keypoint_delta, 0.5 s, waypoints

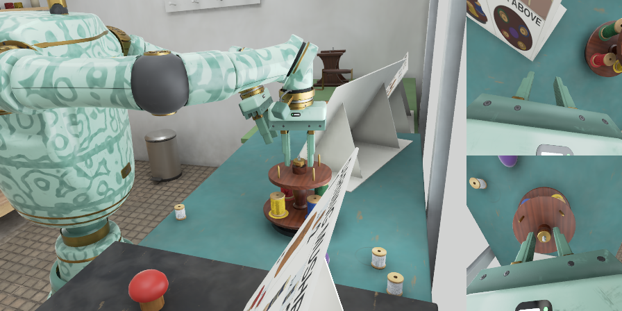R 109 319 744, 0 100 1, -96 0 28, 36. L 69 340 969, 31 94 -12, -36 0 -93, 40. Base. Camera 472, -3 37 93, 100 9 0

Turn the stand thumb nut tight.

R500500500501501510497501490 L500500500 B500500500
